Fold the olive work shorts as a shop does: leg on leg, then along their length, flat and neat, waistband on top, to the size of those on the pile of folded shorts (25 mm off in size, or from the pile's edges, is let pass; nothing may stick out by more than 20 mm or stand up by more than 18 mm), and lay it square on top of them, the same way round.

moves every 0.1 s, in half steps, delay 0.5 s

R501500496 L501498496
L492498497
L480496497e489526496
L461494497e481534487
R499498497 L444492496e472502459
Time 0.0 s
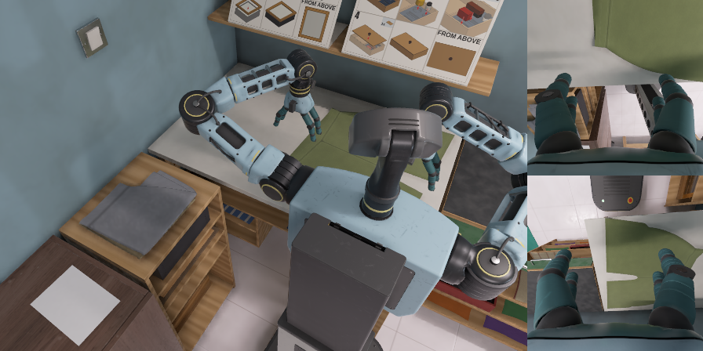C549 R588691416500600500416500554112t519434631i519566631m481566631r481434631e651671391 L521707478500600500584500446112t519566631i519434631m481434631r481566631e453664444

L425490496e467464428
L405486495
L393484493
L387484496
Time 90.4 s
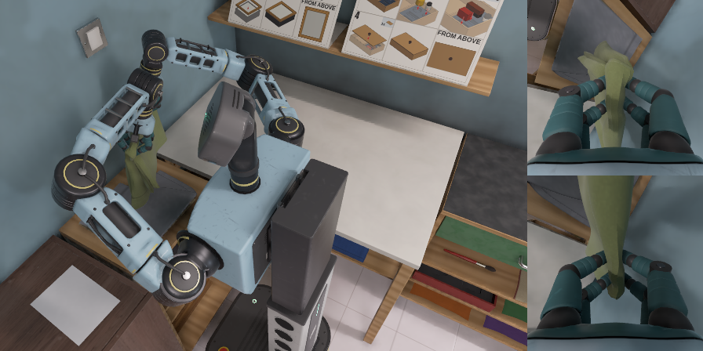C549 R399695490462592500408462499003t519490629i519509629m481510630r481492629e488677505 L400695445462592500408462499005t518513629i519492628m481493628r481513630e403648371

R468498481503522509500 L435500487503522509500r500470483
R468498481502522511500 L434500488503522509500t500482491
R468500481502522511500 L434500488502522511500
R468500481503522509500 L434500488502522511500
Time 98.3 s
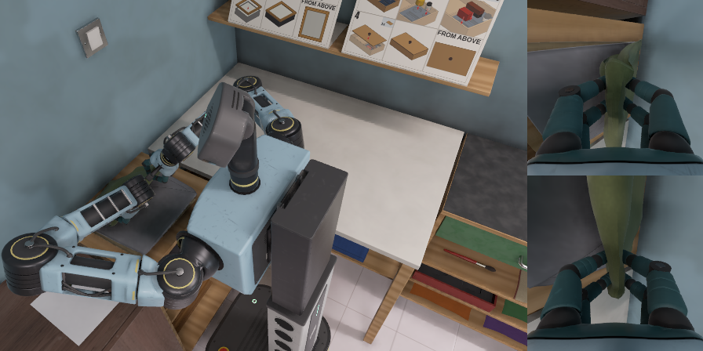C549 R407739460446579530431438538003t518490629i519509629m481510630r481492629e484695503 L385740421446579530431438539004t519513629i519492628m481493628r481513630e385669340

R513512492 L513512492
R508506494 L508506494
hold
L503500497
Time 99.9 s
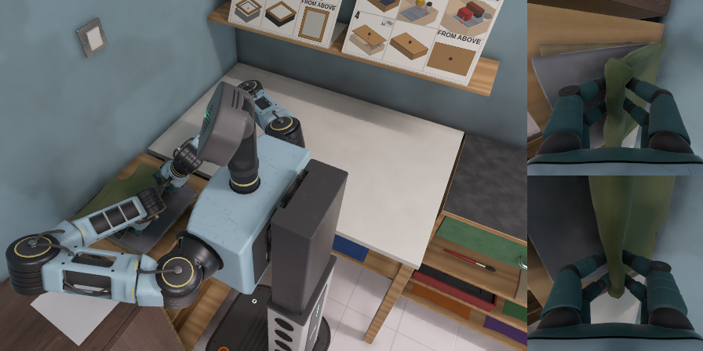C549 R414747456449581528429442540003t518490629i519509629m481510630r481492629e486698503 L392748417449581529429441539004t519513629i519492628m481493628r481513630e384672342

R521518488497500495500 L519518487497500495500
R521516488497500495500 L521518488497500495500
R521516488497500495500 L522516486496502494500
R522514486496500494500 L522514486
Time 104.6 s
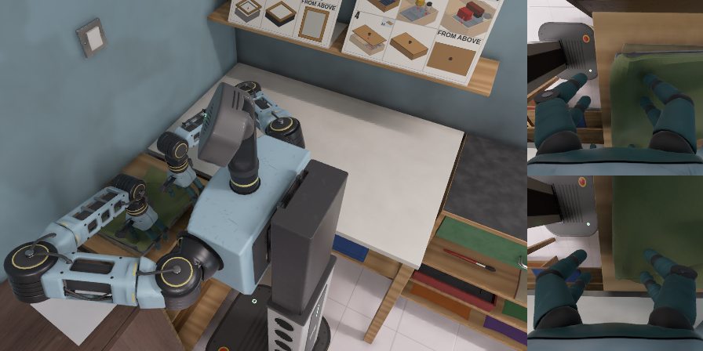C549 R431750447501600499413502549077t518453631i519547631m481546631r481454631e483698502 L408750408501600499413502549078t519547631i519453632m481453632r481547631e384675339

R487456506i500505500 L485456506
R479454512t500495500i500506500m500506500r500494500 L477454511t500505500i500495500m500495500r500505500
R468450519 L469452517
R460448525t500495500i500505500m500505500r500495500 L461448523t500505500i500495500m500495500r500505500
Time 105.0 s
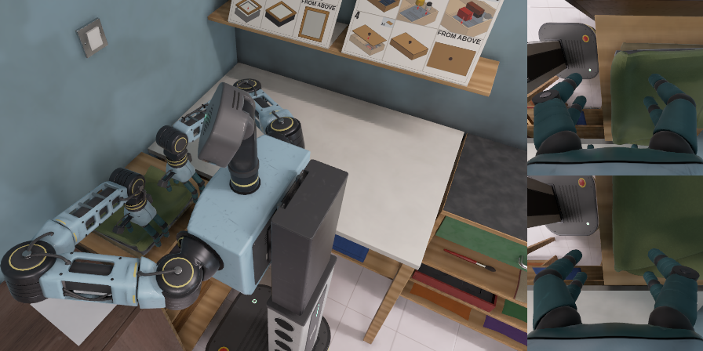C549 R431743447500600500413500549091t518446631i519553631m481553631r481447631e482695503 L408743408500600500413500549091t519554632i519446632m481446632r481554631e384672338

R452446530 L451446526
R449446533t500496500i500504500m500504500r500496500 L447444526t500504500i500495500m500495500r500505500
R447446533i500503500e476462490 L447446526r500503500
R452452530t500498500i500503500m500503500r500497500e482454492 L451452526t500502500r500503500e506480519
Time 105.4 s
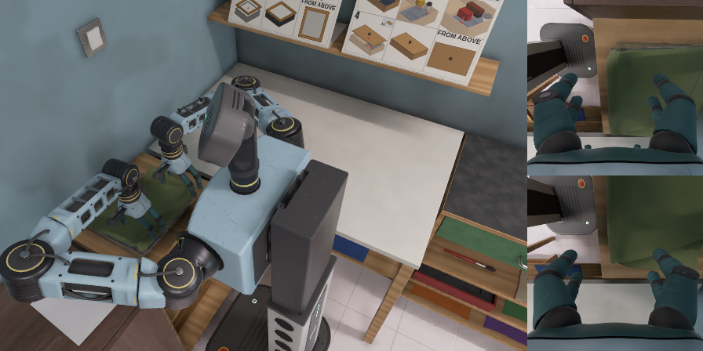C549 R427735449501600500413501549103t518440631i519560631m481560631r481440631e480692502 L405735410500600500413500549103t519560632i519441632m481441632r481559631e385669337

R460460525e487460494 L461460521r500501500
R470470520 L471470516
R484482511 L482482509
hold
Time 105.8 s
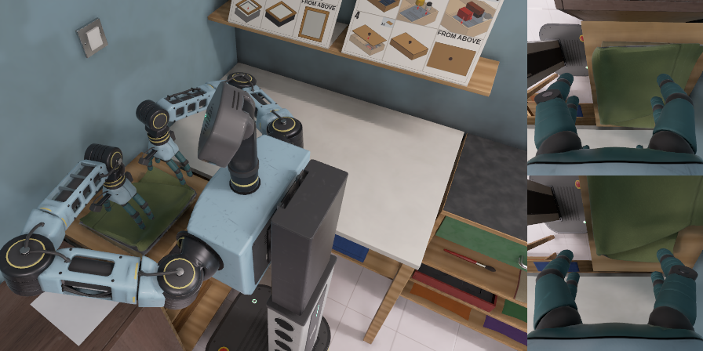C549 R418726455501600500413501548112t518435631i519564631m481564631r481436631e476687501 L395726415500600500413501549112t519565631i519435632m481435632r481565631e385666339

hold
hold
hold
R508504494t500512500i500488500m500488500r500512500 L508506494t500489500i500512500m500512500r500488500
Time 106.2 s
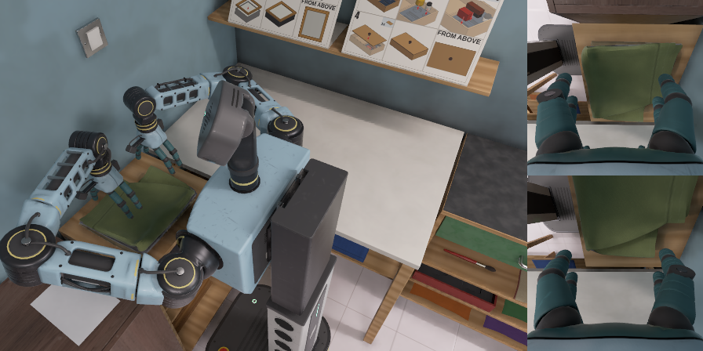C549 R412720459501600500413501549112t518434631i519566631m481566631r481434631e474682499 L389720418500600500413500549112t519566631i519434632m481434632r481566631e386663342

R515512492 L515512488
R527524488t500510499i500489499m500490499r500510499 L522522480t500490499i500510499m500510499r500489499
R534532486499500502500t500510499i500490499m500490499r500510499 L527530475t500490499i500509499m500509499r500490499
R542540481t500511500i500489500m500489500r500511500 L534540469t500489499i500510499m500510499r500489499
R547546480t500505500i500495500m500495500r500505500 L539546467t500495500i500504500m500504500r500495500
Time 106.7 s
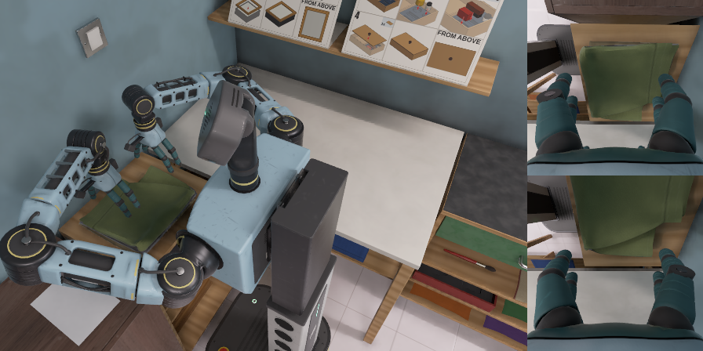C549 R412720459501600500413501549110t518437632i519564632m481564632r481436632e474682499 L389720418500600500413500549110t519563632i519437632m481437632r481563632e386663342

R549548479500502500500t500505500i500495500m500495500r500505500 L539548465500500500500t500494500i500505500m500505500r500494500
R546548482t500505500i500495500m500496500r500504500 L536548468t500494500i500505500m500505500r500494500
R542546482i500495500m500496500r500505500 L531548470
R535544484t500505500i500495500m500495500r500505500 L527546475t500495500i500505500m500505500r500494500
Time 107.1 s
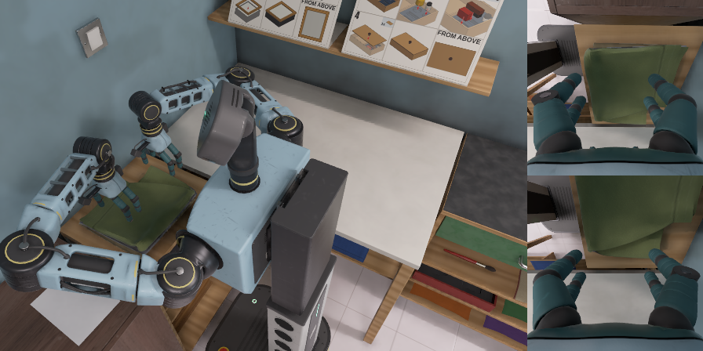C549 R417725456500600500413500549080t518453631i519549631m481549631r481451631e478684501 L393725414500600500413500549081t519548631i519451631m481451631r481549631e385665338

R527544488t500505500i500495500m500495500r500505500 L523544480t500495500i500505500m500505500r500494500
R522542491t500505500i500495500m500495500r500505500 L518542485t500495500i500505500m500505500r500494500
R515542492t500505500i500495500m500495500r500505500 L512540489t500495500i500505500m500505500r500495500
R509540497t500505500i500495500m500495500r500505500 L509540492t500495500i500505500m500505500r500495500
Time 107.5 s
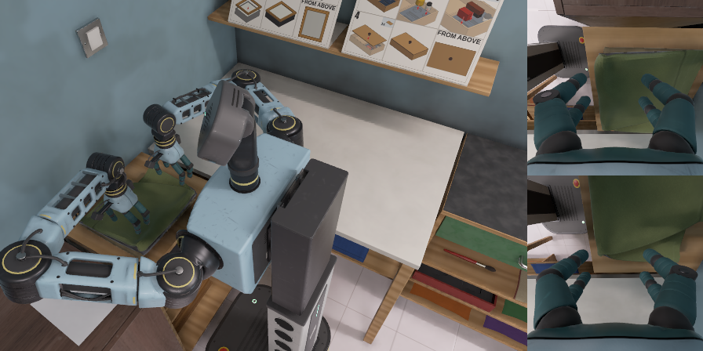C549 R425734453499600500413499549068t518459631i519543631m481544631r481456631e482688503 L399734409499600500413499549068t519541631i519456631m481456631r481542631e385668334

R504538499t500505500i500495500m500495500r500505500 L503538497t500495500i500505500m500505500r500495500
R503536499t500505500i500495500m500495500r500505500 L503536499t500495500i500505500m500505500r500495500
R501536498t500505500i500495500m500495500r500505500 L501534498t500495500i500505500m500505500r500495500
R501534498t500505500i500495500m500495500r500505500e501508498 L503534499t500495500i500505500m500505500r500495500e499508504
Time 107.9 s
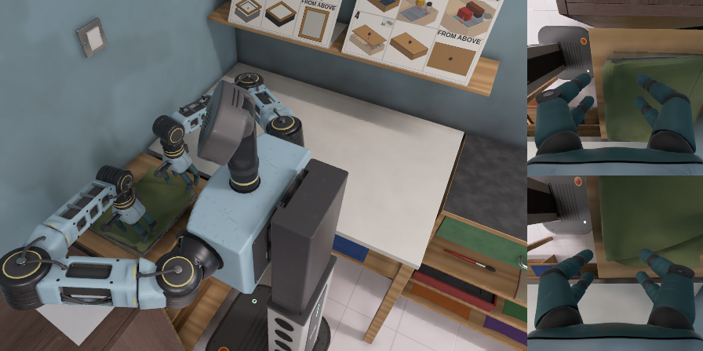C549 R429742451500600500413500549057t518465631i519538631m481539631r481461631e484692504 L403742406500600500413500549057t519535631i519461631m481461631r481536631e384671333

R501528498t500505500i500495500m500495500r500505500 L503530499t500495500i500505500m500505500r500495500
R503522499t500505500i500495500m500495500r500505500 L503524499t500495500i500505500m500505500r500495500
R502516501t500505500i500495500m500495500r500505500 L501516498t500495500i500505500m500505500r500495500
R503512499t500505500i500495500m500494500r500505500 L501512498t500495500i500505500m500505500r500495500
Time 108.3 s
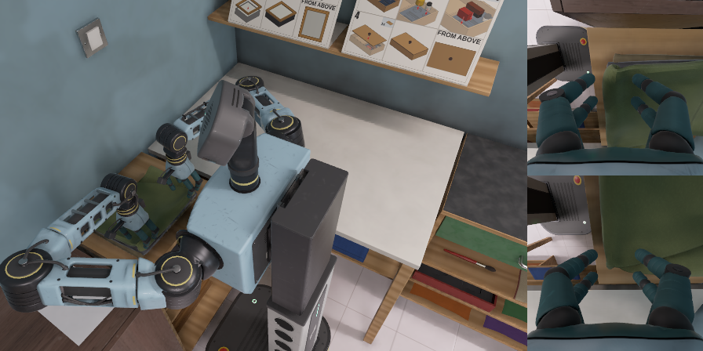C549 R430749451500600500413500549045t518471631i519532631m481533631r481467631e485695504 L403749406500600500413500549045t519529631i519467631m481467631r481530631e384674334

R503508499t500505500i500495500m500494500r500506500 Lt500495500i500505500m500505500r500495500
Rt500505500i500495500m500494500r500506500 Lt500495500i500506500m500506500r500495500
Rt500505500i500495500m500494500r500506500 Lt500495500i500505500m500505500r500495500
Rt500505500i500495500m500494500r500506500 Lt500495500i500505500m500506500r500495500
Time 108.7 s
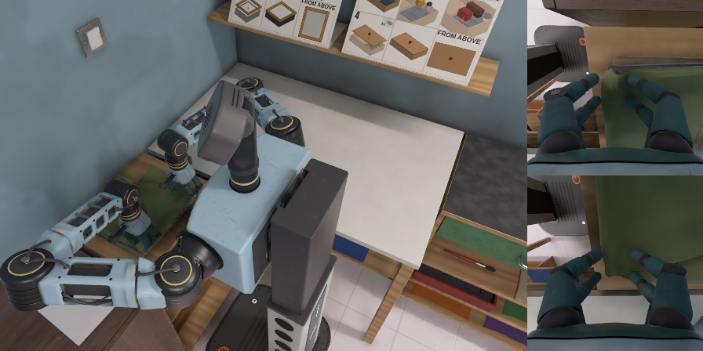C549 R429753451500600500413500549034t518477631i519527631m481528631r481472631e485696503 L403753406500600500413500549034t519522631i519472631m481472631r481525631e383675335

Rt500505500i500495500m500494500r500506500 Lt500495500i500506500m500506500r500495500
Rt500505500i500495500m500494500r500506500 Lt500495500i500506500m500506500r500495500
Rt500505500i500495500m500494500r500506500 L502502501t500494500i500506500m500506500r500495500
R500502500t500506500i500495500m500493500r500506500 L502506501t500494500i500506500m500506500r500495500
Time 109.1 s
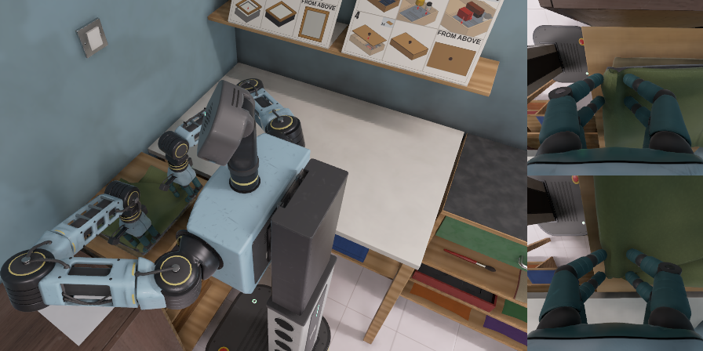C549 R430754451500600500413500549022t518483631i519521631m481522631r481479631e485697503 L403754405500600500413500549022t519517631i519479631m481478631r481520631e383676335

R500504500t500506500i500495500m500493499r500506500 L503508499t500494499i500507499m500506499r500494499
Rt500506500i500495500m500493499r500506500 L501510498t500493499i500507499m500507499r500494499
R503502499t500507499i500494500m500493499r500507499 L501510498t500493499i500507499m500507499r500494499
R503502499t500505499i500493499m500493499r500507499
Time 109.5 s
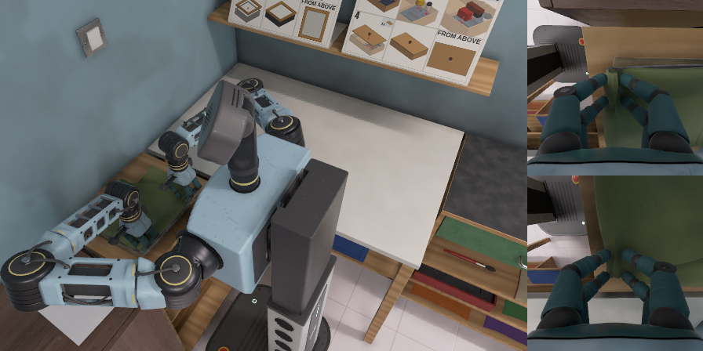C549 R430754451500600500413500549011t518489631i519516631m481516632r481486631e485697503 L403754406500600500413500549013t519512632i519483632m481484632r481515631e383676335

Rt500502499i500497499m500493499r500507499 Lt500495498i500507498m500507498r500494498
R500504500m500494499 Lt500486493i500520490m500520490r500481491
Rt500506497i500492497m500492497r500506497 Lt500479488i500531482m500531482r500470483
R501504498t500514493i500480491m500480490r500518490 Lt500476485i500534478m500533478r500467479
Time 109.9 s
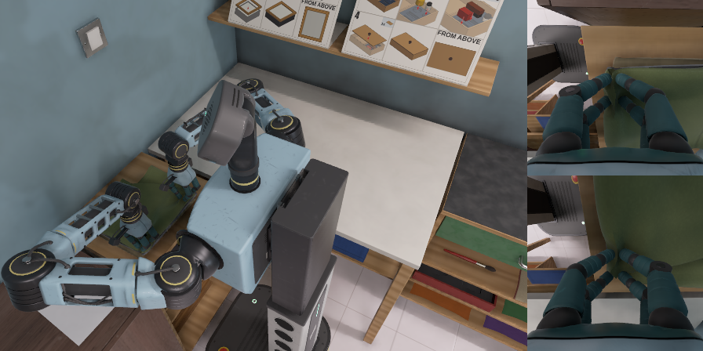C549 R429755451500600500413500549004t518493632i519513632m481511632r481491632e485697503 L403756406500600500413500549003t519507632i519488632m481488632r481513632e383676336

Rt500521488i500469482m500469481r500529481 Lt500477486m500531480
Rt500524485i500465478m500465476r500533477 L501508498r500470481
hold
R500504500500500500500 L501506498
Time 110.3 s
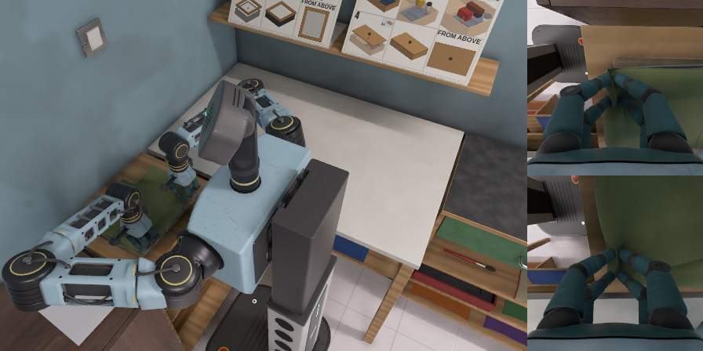C549 R430755451500600500413500549003t518494632i519512632m481511633r481493632e485697503 L403756406500600500413500549001t519506632i519489631m481491631r481509630e383677336

hold
hold
hold
R500500500 L500500500
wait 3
R503500499 L503500499
hold
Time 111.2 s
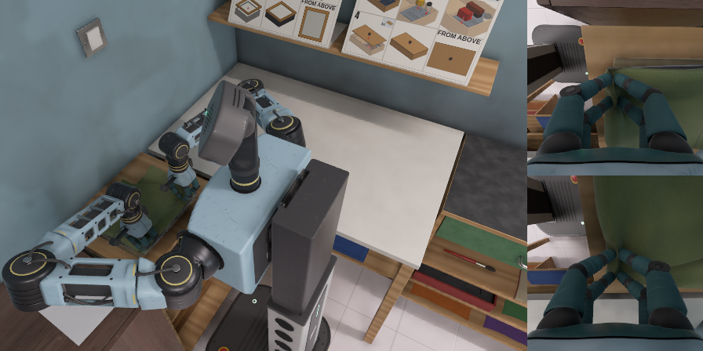C549 R429755451499600500413499549001t518494632i519511632m481509632r481494632e485697503 L403756406500600500413500549000t519506632i519489631m481492631r481509630e383677336

hold
R500500500 L500500500
hold
R503500499 L503500499
R503500499 L503500499
hold
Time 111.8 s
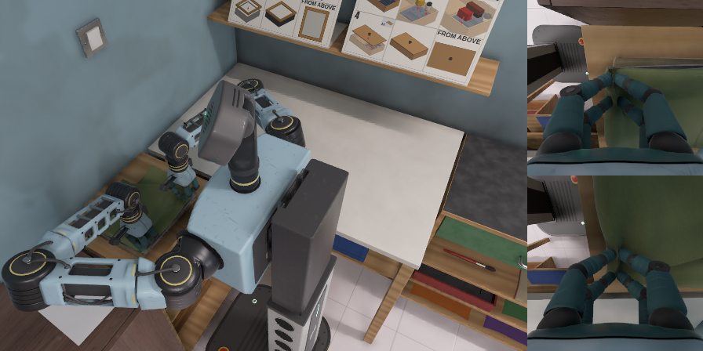C549 R429755451499600500413499549000t518494632i519511632m481509632r481494632e485697503 L403755406500600500413500549000t519506632i519489631m481492631r481509630e383676336

hold
Rt500523486i500467479m500467478r500532478 Lt500478487i500532480m500530481r500471482
Rt500514491i500476487m500477486r500521486 Lt500486492i500523488m500520489r500480489
Rt500500497i500493496m500494495r500504496 Lt500500497i500507496m500504497r500496497
Rt500492499i500502499m500504498r500493499 Lt500508500i500497500m500495501r500505501
Rt500492500i500504500m500505499r500492500 Lt500508500i500496500m500494500r500505501
Rt500493501i500505501m500505500r500492501 Lt500507501i500495501r500505501
Rt500497501i500503501r500496501 Lt500504500m500497500
Rt500500501m500501500r500499500 Lt500501500i500499500m500499500r500503501
Rt500496500i500505500m500505500r500495500 Lt500504500i500495500m500496500r500508500
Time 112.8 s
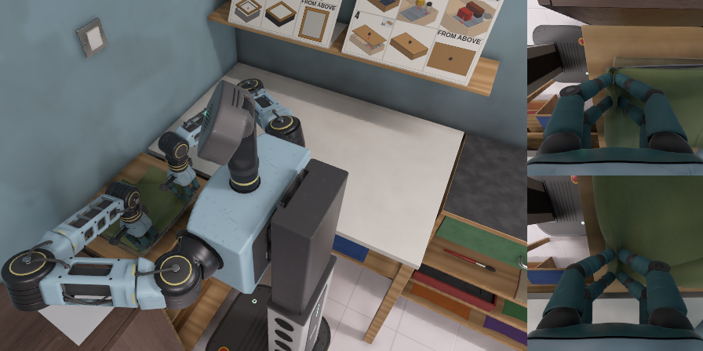C549 R429755451499600500413500549003t518491630i519510630m481510631r481492630e485697503 L403755406500600500413500549003t519509631i519490630m481490631r481511630e383676336

Lr500508500
Rr500496500 Lt500503500r500508500
hold
hold
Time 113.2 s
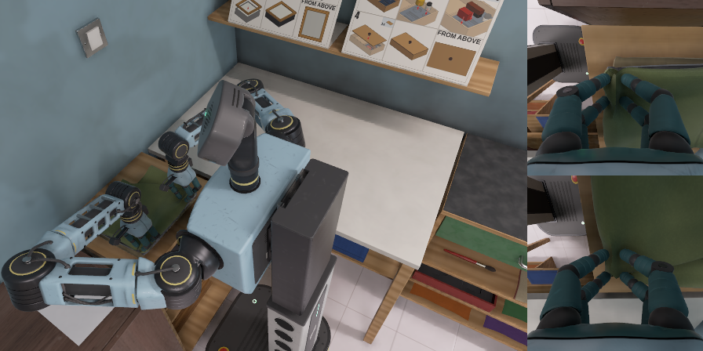C549 R429755451500600500413500549013t518485631i519514631m481515631r481485631e485697503 L403755406500600500413500549014t519516631i519486631m481485631r481514631e383676336

Lr500498500
Lr500496500
hold
hold
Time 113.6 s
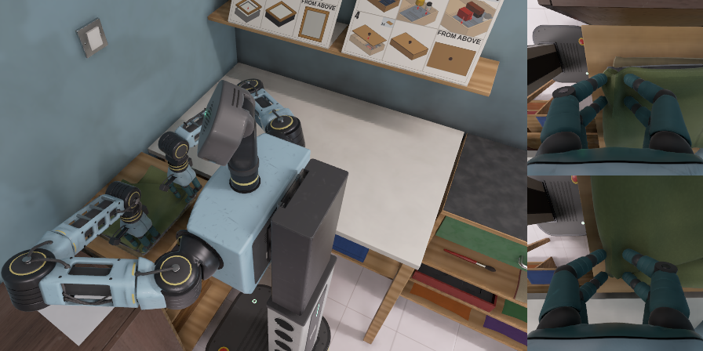C549 R429755451500600500413500549021t518481631i519518631m481519631r481481631e485697503 L403755406500600500413500549022t519519631i519481631m481481631r481522631e383676336

R503496499 L501498498
R503492499 L499496497
R503484499 L501486498r500499500
R503474499 L501476498
R503466499 L503466499
R503462499 L503462499
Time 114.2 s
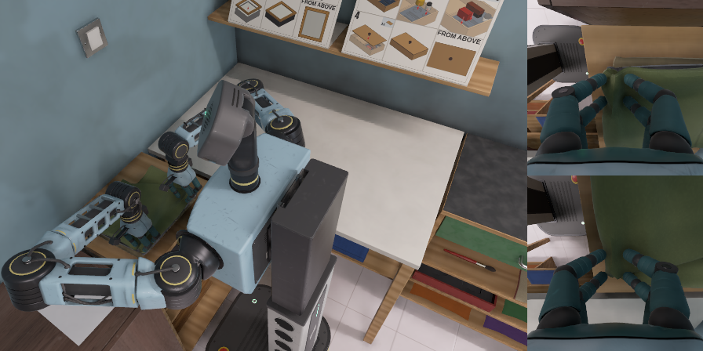C549 R429755451500600500413500549021t518481631i519518631m481519631r481481631e485697503 L403755406500600500413500549022t519519631i519481631m481481631r481520631e383676336

R501462498 L503462499
R503466499 L503466499
R501476498 L501476498
R503488499
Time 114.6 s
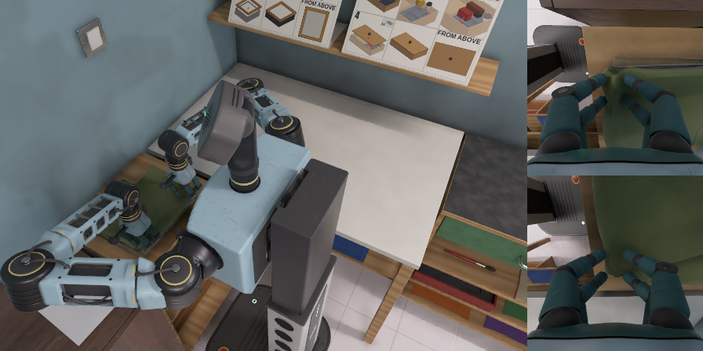C549 R429752451499600500413499549022t518481631i519519631m481519631r481481631e485695504 L403752406500600500413500549022t519519631i519481631m481481631r481519631e383675335

hold
hold
R497502501 L497502501
R493504502 L494504504
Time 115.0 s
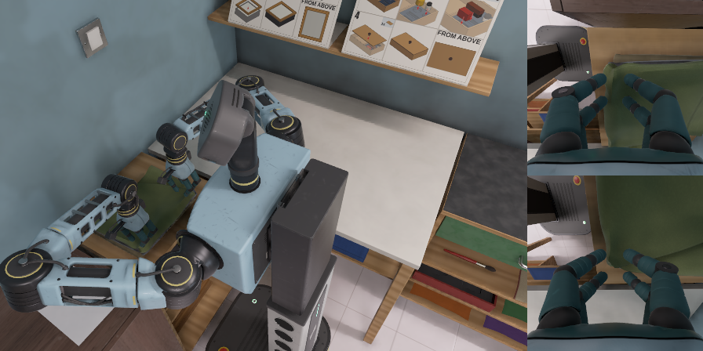C549 R430745451499600500413499549022t518481631i519519631m481519631r481481631e485693504 L403746406500600500413499549022t519519631i519481631m481481631r481519631e384673334

R488508504 L488506504
R483512507 L484510505
R483514507 L484512505
R488516504500498500500 L488514504
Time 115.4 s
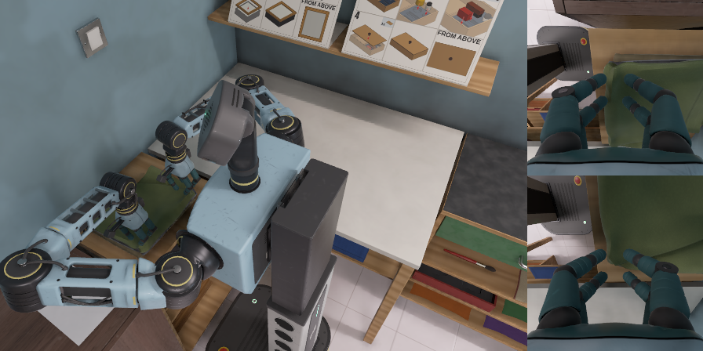C549 R429745451499600500413500549022t518481631i519519631m481519631r481481631e485693504 L403745405500600500413500549022t519519631i519481631m481481631r481519631e384672334

R493518502 L495516503
R497518501 L500518500
R500520500 L500520500
R501522498 L500520500
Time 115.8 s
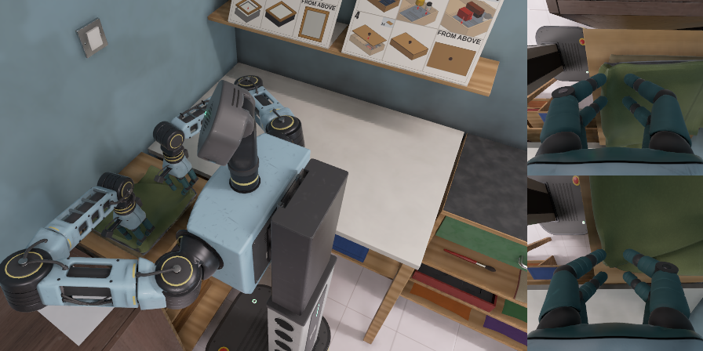C549 R426747453500600500413500549022t518481631i519519631m481519631r481481631e484694503 L400747407500600500413500549022t519519631i519481631m481481631r481519631e384673334

R503524499 L501522498
R503524499 L503524499
R503520499 L503522499
R501516498 L503516499
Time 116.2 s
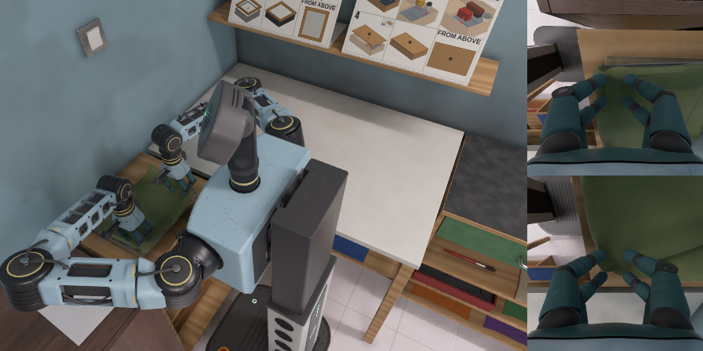C549 R425750453500600500413500549022t518481631i519519631m481519631r481481631e483695503 L399750407500600500413500549022t519519631i519481631m481481631r481519631e383675335

hold
hold
R502502501
hold
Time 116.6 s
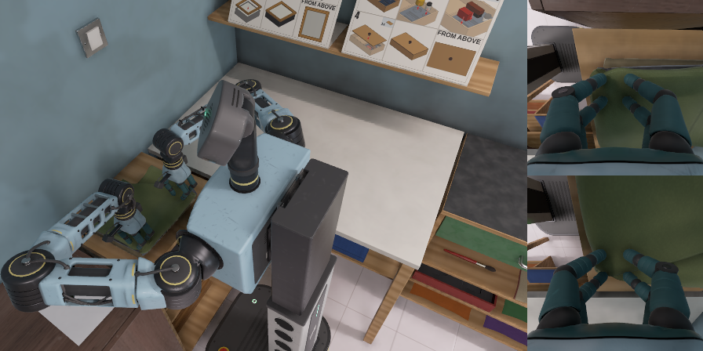C549 R426754453500600500413500549022t518481631i519519631m481519631r481481631e484697502 L399754407500600500413500549022t519519631i519481631m481481631r481519631e383677336

Ri500501500 Lm500499501
hold
Lm500498501
Li500499500
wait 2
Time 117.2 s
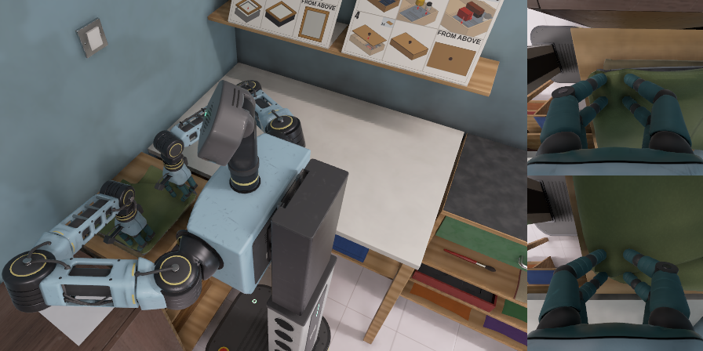C549 R425755453500600500413500549022t518481631i519519631m481519631r481481631e484698502 L399755407500600500413500549022t519519631i519481631m481482631r481519631e383677336

hold
R500496500 L500496500
R500488500 L500488500
R502478501 L501478498m500498501
R503470499t500493500i500506500m500506500r500493500 L503470499t500506500i500494500m500492500r500506500
R503460499t500486500i500514500m500514500r500485500 L503460499t500514500i500486500m500484500r500514500
R503450499t500495500i500505500m500505500r500495500e493474502 L503452499t500505500i500495500m500495500r500505500e503472492
R503446499t500488500i500513500m500513500r500487500 L503446499t500512500i500488500m500489500r500513500
R501444498t500495500i500506500m500506500r500495500 L501444498t500505500i500495500m500496500r500506500
R501452498t500484500i500517500m500517500r500484500 L501450498t500516500i500484500m500484500r500517500
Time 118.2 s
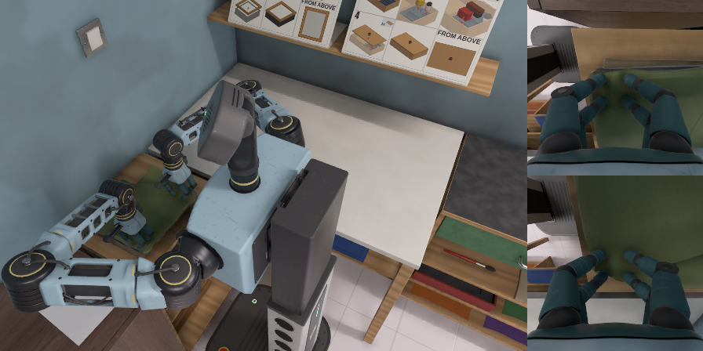C549 R425753453500600500413500549023t518481631i519519631m481520631r481481631e484696503 L399753407500600500413500549023t519520631i519480631m481480632r481519631e383676335

R501460498t500476500i500525500m500525500r500475500 L503460499t500524500i500475500m500476500r500525500
R501476498 L503476499m500478499
R503488499 Li500485499
Lr500506499
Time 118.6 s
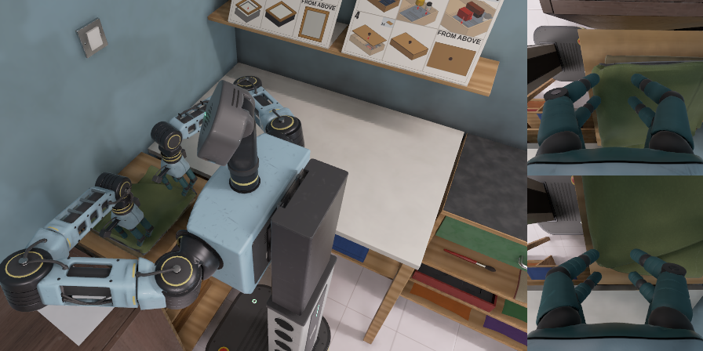C549 R426745453499600500413500549048t518468631i519531631m481531631r481468631e483692503 L399745407499600500413499549047t519532631i519469631m481468632r481531632e384671334

hold
hold
R497496501t500499500i500501500m500501500 L497494503t500501500m500499500r500501500
R492490506t500498500i500502500m500502500r500498500 L491490508t500502500i500498500m500498500r500502500
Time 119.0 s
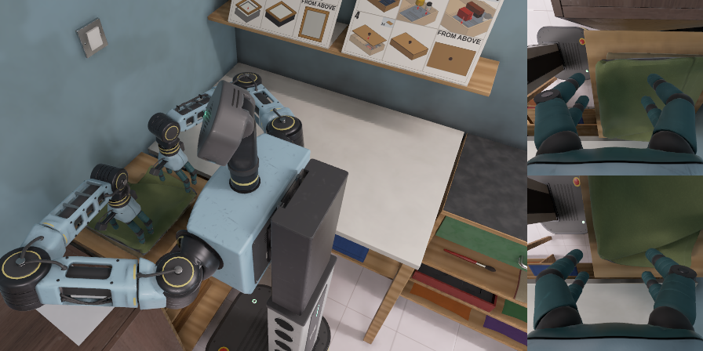C549 R425738453500600500413500549094t518444632i519554632m481554631r481446632e482690503 L399738407500600500413500549093t518556632i519446632m481446632r481554632e384669333

R484484509 L483484513
R477478513t500498500i500502500m500502500r500498500 L477480518t500502500i500498500m500498500r500502500
R471472516 L472476520
R468470519t500498500i500502500m500502500r500498500 L470474521t500502500i500498500m500498500r500502500
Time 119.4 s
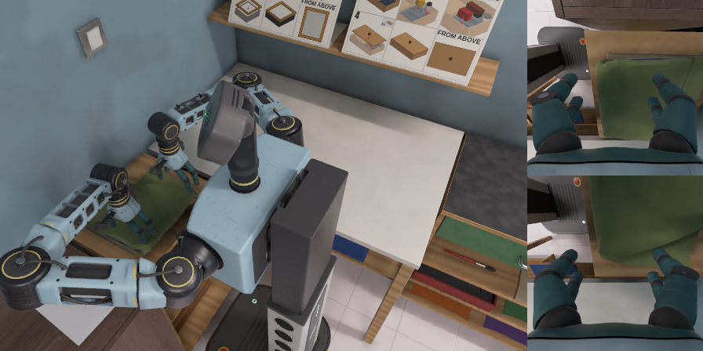C549 R425738453500600500413500549099t518442631i519558631m481558631r481442631e482690503 L399738407500600500413500549099t518558631i519442631m481443631r481558631e384669333

R466468518 L467472523
R466468520t500498500i500502500m500502500r500498500 L466470525502498501500t500502500i500498500m500498500r500502500
R466466520t500499500 L466470525
R466468520t500499500i500502500m500502500r500498500 L466472525t500502500i500498500m500498500r500502500
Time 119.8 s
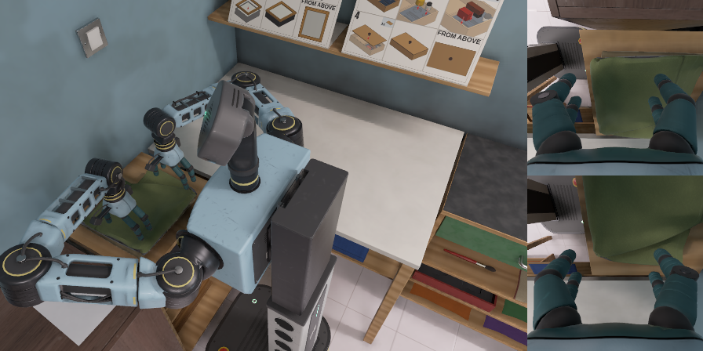C549 R421734455500600500413500549104t518439631i519560631m481560631r481440631e481689503 L395735410500600500413500549104t518560631i519440631m481440631r481560631e385669335

R466468518502500501500t500499500 L466472525t500501500
R466468518t500498500i500502500m500502500r500498500 L466472525t500501500i500498500m500498500r500502500
R466468518 L467470523t500501500
R468468519t500498500i500502500m500502500r500498500 L469472523t500502500i500498500m500498500r500502500
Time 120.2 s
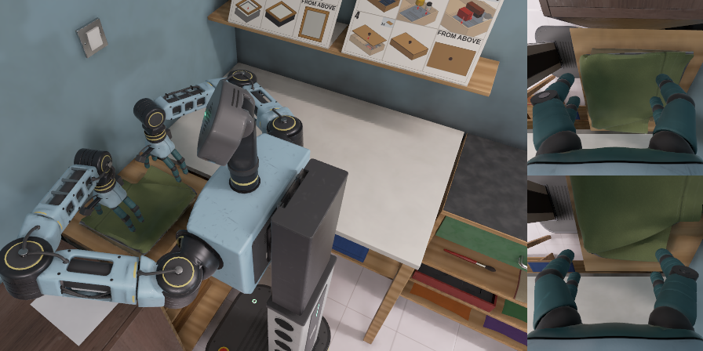C549 R415729459500600500413500549109t518437631i519562631m481562631r481438631e477686501 L389730414500600500412500548109t518563631i519438631m481438631r481562631e385667338

R468468519t500499500r500499500 L470472521500500500500r500501500
R471472516500500500500r500499500 L472476520r500501500
R478478514 L478480516
R484484509 L484486511
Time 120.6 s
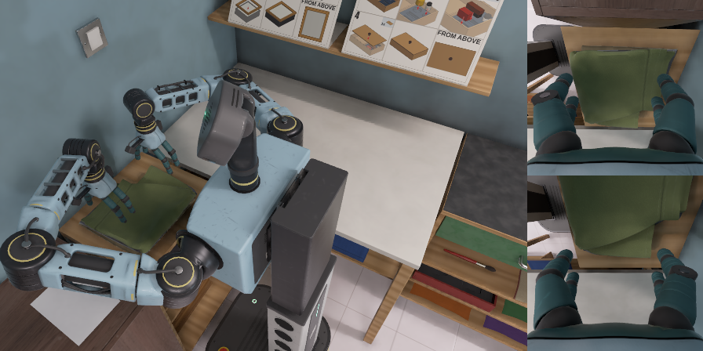C549 R408723462500600500413500549112t518435631i519564631m481565631r481435631e474684499 L382725419500600500412500548112t518564631i519435631m481436631r481565631e385666342

R492490504 L492490506
hold
hold
hold
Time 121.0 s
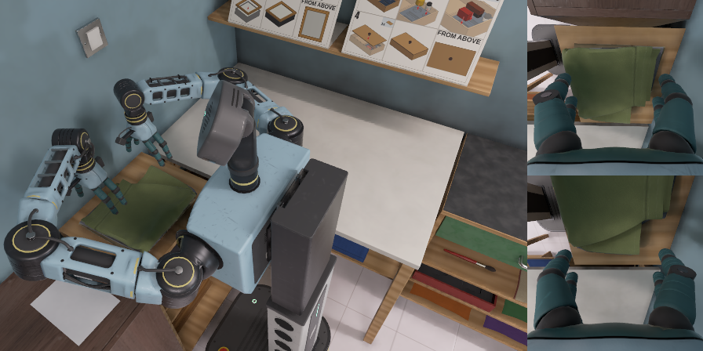C549 R403719466501600500413501549112t518434631i519566631m481566631r481434631e470681497 L377721423501600500412501548112t518566631i519434631m481434631r481566631e386666346

R504510495 L505510497
R505522491e500502500 L510520495
R508538484 L516536491e497508491
R510550478 L521546488500502500500
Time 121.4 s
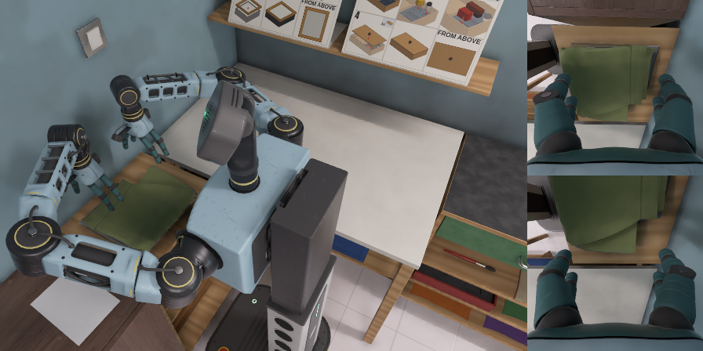C549 R402717466500600500413500549112t518434631i519566631m481566631r481434631e469681496 L376720424500600500412500548112t518566631i519434631m481434631r481566631e386665347

R510562472 L524556485
R510570470 L527564484
R511570472 L526564486
R511566474499500502500 L523562487
R510562478 L520556490
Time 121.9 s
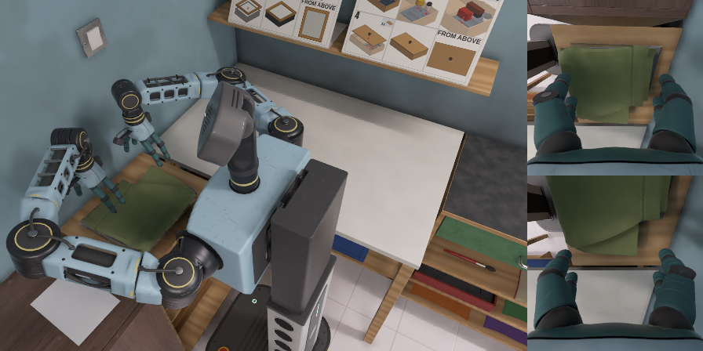C549 R402722465500600500413500549112t518434631i519566631m481566631r481434631e470682497 L377724423500600500412500548112t518566631i519434631m481434631r481566631e385666346

R508556482 L516552491
R506550487 L511548493
R504548493 L508544494
R503542497 L505542497
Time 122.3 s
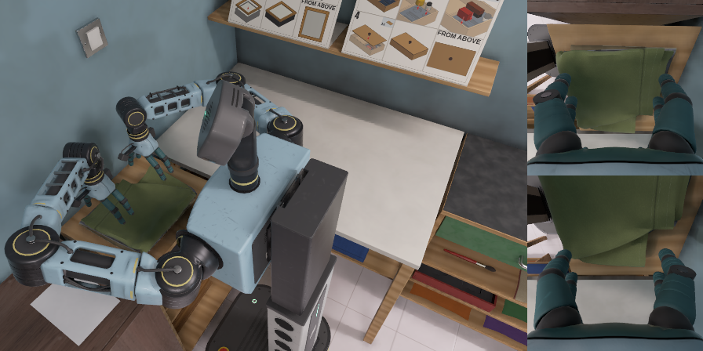C549 R404734460501600500413500549112t518434631i519566631m481566631r481434631e470688497 L381735420500600500413500549112t518566631i519434631m481434631r481566631e384671344

R501540498 L503538499
R501534498 L501534498
R503532499 L503530499
R503526499 L503528499
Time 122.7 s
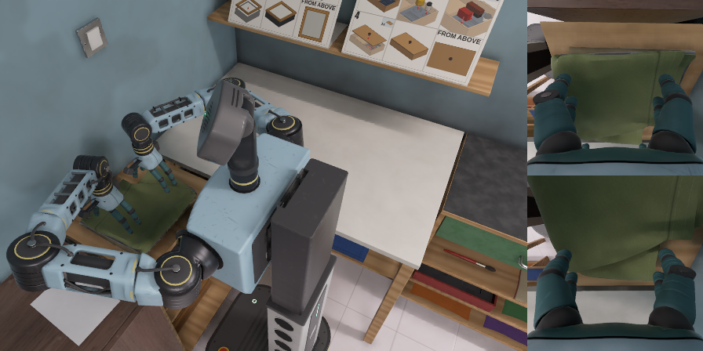C549 R405744457500600500413500549112t518434631i519566631m481566631r481434631e471692496 L384745419500600500413500549112t518566631i519434631m481434631r481566631e384674344

R503522499 L503522499
R503514499 L503514499
R502508501 L503510499
R500504500
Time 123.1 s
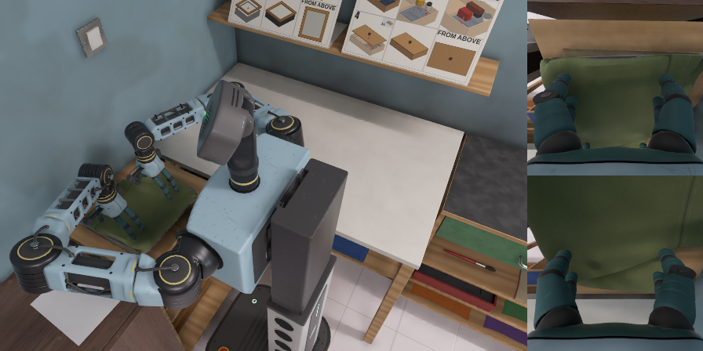C549 R405752457500600500413500549112t518434631i519566631m481566631r481434631e471695496 L384751419500600500413500549112t518566631i519434631m481434631r481566631e383677345

hold
L500500500
hold
Lm500500501
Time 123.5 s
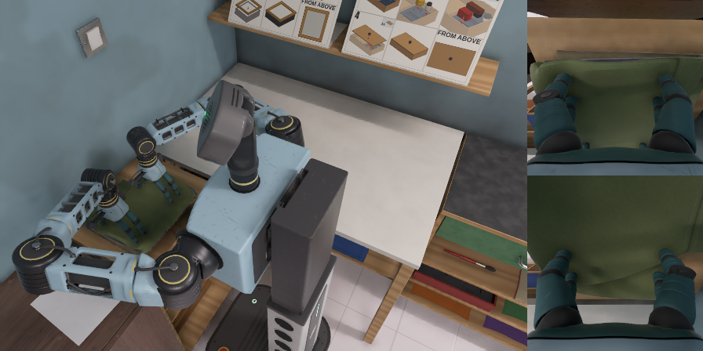C549 R405755457500600500413500549112t518434631i519566631m481566631r481434631e471697495 L384755419500600500413500549112t518566631i519434631m481434631r481566631e383679345

hold
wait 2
R502500501
hold
hold
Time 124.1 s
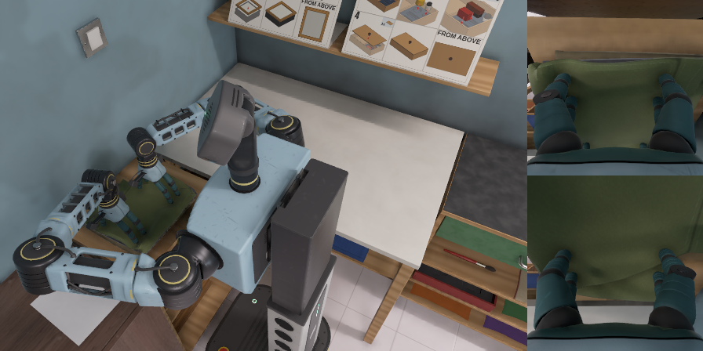C549 R405756457500600500413500549112t518434631i519566631m481566631r481434631e471697495 L384756419500600500413500549112t518566631i519434631m481434631r481566631e383679345

Rr500501500
Rt501500500 Lm500501500
hold
Lr500499501
R501502498 L503502499
hold
Rt499500500
R502500501 L500500500
R499500502
L497500501
R497500503 L497500503m500501500
